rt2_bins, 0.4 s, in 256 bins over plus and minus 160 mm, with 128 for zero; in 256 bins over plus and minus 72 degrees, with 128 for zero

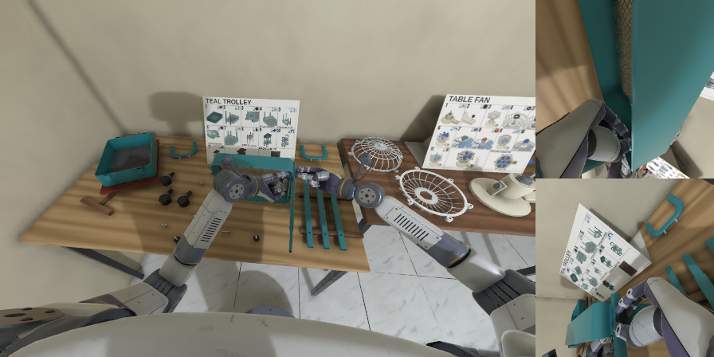R 554 -70 160, 3 100 0, 86 -2 -50, 13, tips 15 31 124, 24 57 125, 6 62 125, -10 42 56, -22 41 51. L 540 -26 156, 52 -85 6, -11 0 99, 0, tips 19 -40 125, 17 -51 125, 7 -46 63, -10 -43 55, -22 -42 51. Base. Head 5 49. Camera 127 7 620, 65 5 -76, 8 -100 0

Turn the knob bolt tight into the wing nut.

0 128 128 127 131 202 130 255 128 128 128 128 128 128 128 128 128 128 128 128 128 128 128 128 128 128 128 128 128 255 128 126 126 129 131 126 128 128 128 128 128 128 128 128 128 128 128 128 128 128
